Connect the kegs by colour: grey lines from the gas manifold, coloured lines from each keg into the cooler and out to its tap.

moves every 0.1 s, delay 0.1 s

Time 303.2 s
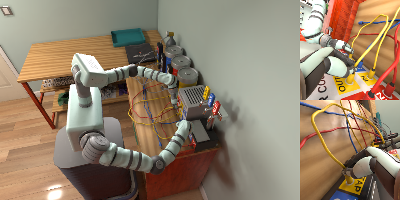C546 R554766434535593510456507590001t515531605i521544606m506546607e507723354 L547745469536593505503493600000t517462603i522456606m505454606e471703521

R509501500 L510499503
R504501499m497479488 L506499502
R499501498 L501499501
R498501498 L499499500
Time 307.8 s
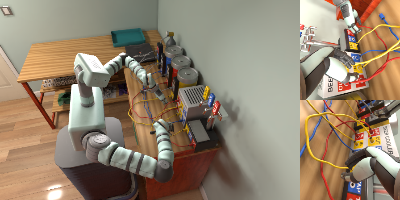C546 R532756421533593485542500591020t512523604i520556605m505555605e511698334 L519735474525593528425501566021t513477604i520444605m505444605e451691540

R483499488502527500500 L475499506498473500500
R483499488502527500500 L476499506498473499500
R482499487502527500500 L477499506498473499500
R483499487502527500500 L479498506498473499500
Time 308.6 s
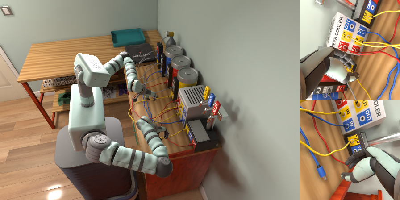C546 R519755412517594472593494537020t512523604i520556605m505555605e513704346 L501735480505594533400506496021t513477604i520444605m505444605e457686536

R495505497500512500500 L493504501499487500500
R497512498500506500500 L496509500500494500500
R499517499 L496515499
R499520499 L495518498
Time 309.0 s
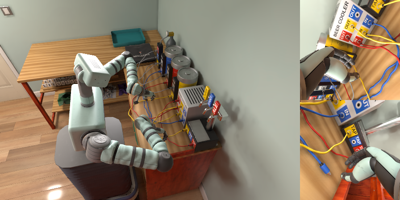C546 R517760411513595471597493523020t512523604i520556605m505555605e513707349 L499738481500595532402507481021t513477604i520444605m505444605e460687534

R498517499 L495516498
R498512499 L496512498
R499506500
L499500499
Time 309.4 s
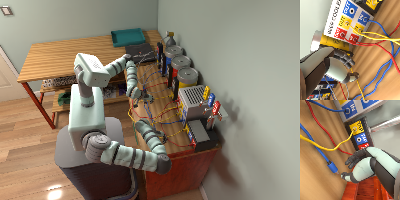C546 R517767411513595470597494523020t512523604i520556605m505555605e512711349 L497745480500595532402507481021t513477604i520444605m505444605e460692534

R499499499
hold
R499499500 L499499499500499500500
R498500504
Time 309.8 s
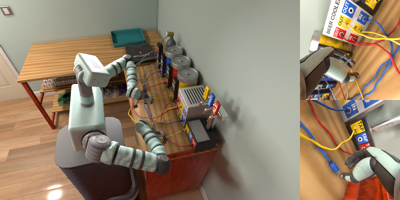C546 R517767411513595471597494523020t512523604i520556605m505555605e512711349 L497745480500595532402507480021t513477604i520444605m505444605e460692534

R497502507500499500500 L499498499500500500500
R497508509
R497513508
R497515504
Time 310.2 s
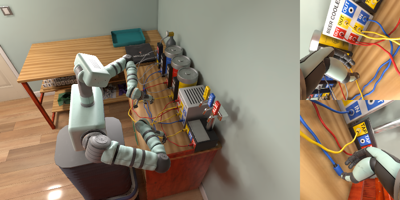C546 R516771414513595470597494524020t512523604i520556605m505555605e511714352 L497745480500595532402506480021t513477604i520444605m505444605e460692534

R498514501
R499509500500499500500
R499504499
R499501499500500500500
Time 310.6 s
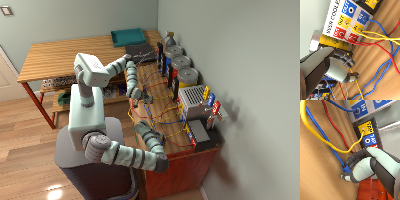C546 R516776415514595470597494524020t512523604i520556605m505555605e510717353 L497745480500595532402507480021t513477604i520444605m505444605e460691534

hold
hold
Rt501502500i500498500m500497500
Rt501504500i500496500m500495500
Rt501505500m500495500
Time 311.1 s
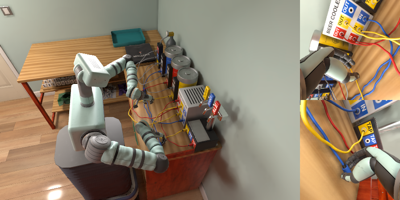C546 R516775415514595470597494524016t512525604i520555605m505552606e510717353 L497745480500595532402506480021t513477604i520444605m505444605e460692534

Rt501505500i500495500m500494500
Rt500499500i500495500m500499500
Rt500499500i500494500m500500499
R498502498i500493500
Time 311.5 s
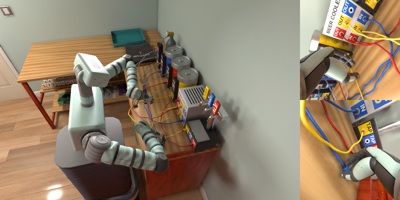C546 R517775415514595471597493524016t512524605i520553606m505551606e510717353 L497745480500595532402506480021t513477604i520444605m505444605e460692534

Ri500492499
Ri500490499
Rt501506499i500492498m500498499
Rt502515496i499489496m500494498
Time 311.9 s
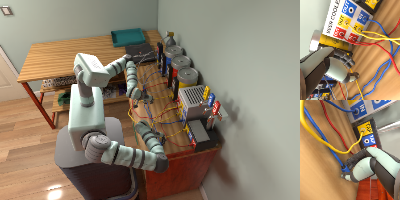C546 R517775415515594471597493524014t512524605i520551607m505551605e510717353 L497745480500595532402506480021t513477604i520444605m505444605e460692534

Rt503523492i497486494m499490496
Rt503524490i497483493m499489495
Rt502524490i497482493m499489495
Ri497483493m500489495
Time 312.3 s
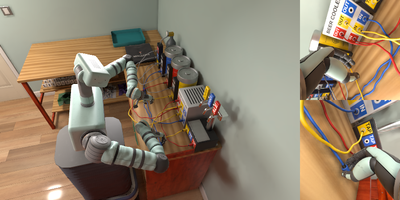C546 R517775415515594471597493524010t512527604i522549606m505550605e510717353 L497745480500595532402507480021t513477604i520444605m505444605e460692534

hold
hold
R497502498
R497499498
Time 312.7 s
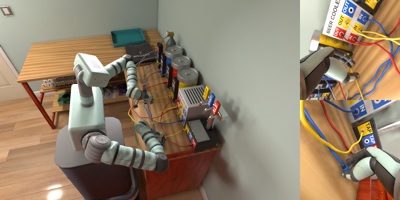C546 R517775415514595471597493524010t512527604i522549606m506550605e510717353 L497745480500595532402506480021t513477604i520444605m505444605e460692534

R497491498
R498480498t505524490
R499467499t504518494i496488495m499491496
R499458499t504517494
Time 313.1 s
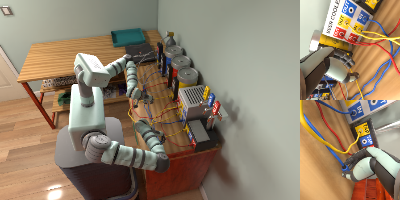C546 R516765415513595471597494524010t512527605i521549606m506550605e512713352 L497745480500595532402507480021t513477604i520444605m505444605e460691534

R500452495t504519493i496487495
R500448490t504522492i497486495m499491496 L500498497
R502446480499501501500t504524490i497485494m499490495 L502498487
R503446469t504525490i496484494 L504499475
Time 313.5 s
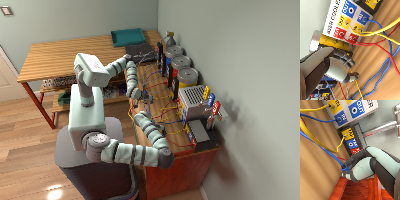C546 R517746410513595470597494524010t513526605i521549606m506549605e515695348 L498745478500595532402506480021t513477604i520444605m505444605e463691532

R505447458i496484493e492462452 L509499459
R507446451500500501500e482468442 L512498446
R508446447500500502500e473471437 L513498439
R508446446e465474438 L513498438e537482436
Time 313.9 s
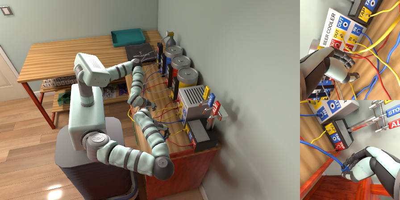C546 R519723390511595471597496524010t513526605i523548606m506549604e507679324 L503745457500594533402506480021t513477604i520444605m505444605e481689511

R506446446499501501500e457475441 L513498438e529485436
R504446446e449477447 L512497440e519497440
R502448447499501501500 L511498444
R501450447 L510500451e507499452
